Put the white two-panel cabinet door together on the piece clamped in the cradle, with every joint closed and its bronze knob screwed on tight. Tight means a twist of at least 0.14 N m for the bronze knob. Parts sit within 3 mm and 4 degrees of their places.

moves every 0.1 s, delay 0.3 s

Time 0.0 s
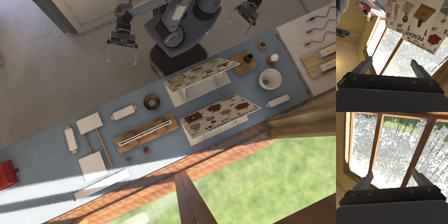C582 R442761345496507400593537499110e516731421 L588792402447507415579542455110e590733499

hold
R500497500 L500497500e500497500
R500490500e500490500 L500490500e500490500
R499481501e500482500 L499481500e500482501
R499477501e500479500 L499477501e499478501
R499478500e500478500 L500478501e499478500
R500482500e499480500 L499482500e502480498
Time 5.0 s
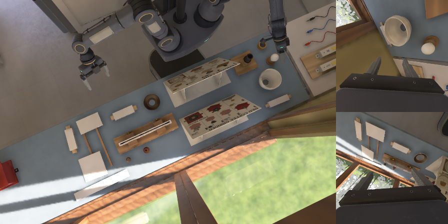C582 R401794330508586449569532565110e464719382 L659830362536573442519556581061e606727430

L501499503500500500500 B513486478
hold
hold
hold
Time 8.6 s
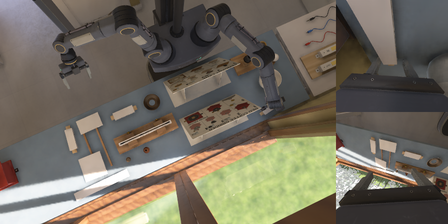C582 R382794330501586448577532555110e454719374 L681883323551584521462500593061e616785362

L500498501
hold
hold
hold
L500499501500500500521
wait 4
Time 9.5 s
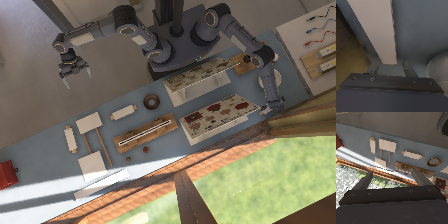C582 R382794330501586448577532555110e454719374 L681882323551584521462500593067e616785362

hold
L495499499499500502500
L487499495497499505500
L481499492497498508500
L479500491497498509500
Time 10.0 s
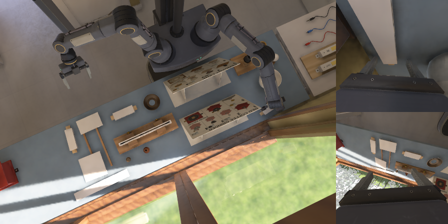C582 R382794330501586448577532555110e454719374 L681882323550584521462500593082e616785362

L480501491496498508500
L481502491496498508500e499499499
L486502494498499506500e499501499
L493501497499500503500
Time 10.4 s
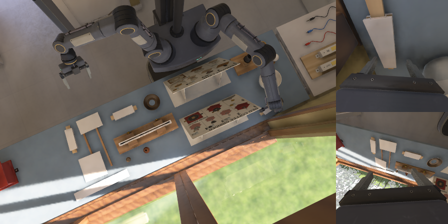C582 R382794330501586448577532555110e454719374 L673882319540590518460500592082e617783363

hold
L500499501
hold
R500499501500500500462 L500499501500499500460
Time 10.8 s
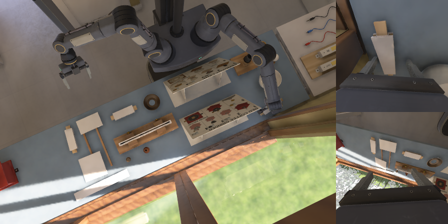C582 R382794330501586448577532555110e454719374 L668883316534593515459500591082e617783363

L500499501500500500460
L500499501500500500460
L500499501500500500460
L500499501500500500460
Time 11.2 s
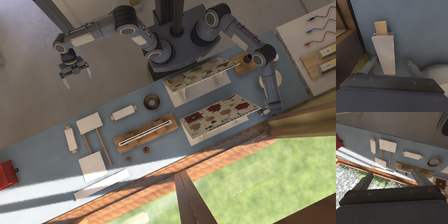C582 R382794330501586448577532555110e454719374 L668883316534593516459500591076e617783363

L500500501500500500460
L500499501500500500490
L500499501500500500490
L500499501499500500490
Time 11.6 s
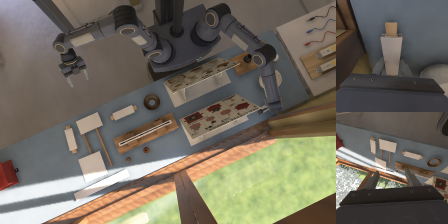C582 R382794330501586448577532555072e454719374 L668883316534593516458500591042e617783363

L500499501499500500490
R504504500500498501500 L500493501500500500490
R511511498501494502500 L500481501
R520518495502490503500 L499469501500502500500
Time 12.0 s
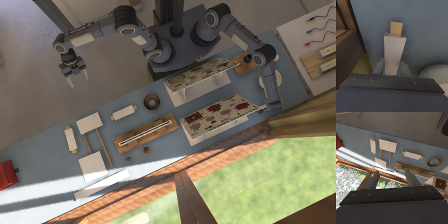C582 R382794330501586448577532555072e454719374 L668883316534593515458500591040e617783363

R527525492502486504500 L497460501501505500500
R533531490502483505500 L494455501503513501500
R535533490502483505500 L489454502505524501500
R537534489502482505500 L486454502506532501500
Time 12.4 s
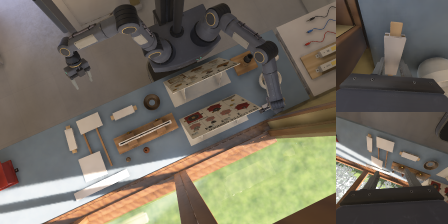C582 R390801328504587451568534566072e456718375 L668872316535593515462500592040e617774365

R536533490502481505500 L485455503507533500500e491462520
R537534489502481505500 L484454502508534500500
R537534489502481504500 L484454502509534499500
R537534489501481504500 L484453502509534498500
